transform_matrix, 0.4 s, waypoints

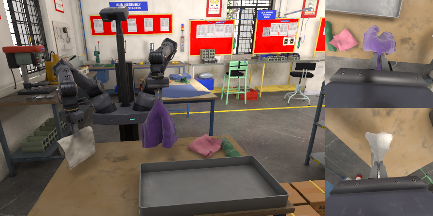R 619 -188 232, 0 -1 -100, 59 81 -1, 4. L 501 231 348, 0 1 -100, 0 -100 -1, 9. Base. Camera 1581 164 665, -95 7 -32, 9 100 -3
right matrix: -0.811 0.585 0.002 0.619 0.585 0.811 -0.012 -0.188 -0.009 -0.008 -1.000 0.232; gripper: 0.004
left matrix: 1.000 0.004 0.002 0.501 0.004 -1.000 0.006 0.231 0.002 -0.005 -1.000 0.348; gripper: 0.009
base: 0.000 0.000 0.000

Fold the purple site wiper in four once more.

right matrix: -0.922 0.386 0.020 0.625 0.385 0.922 -0.040 -0.195 -0.034 -0.029 -0.999 0.228; gripper: 0.000
left matrix: 1.000 0.004 0.001 0.473 0.004 -1.000 0.007 0.262 0.001 -0.007 -1.000 0.361; gripper: 0.006
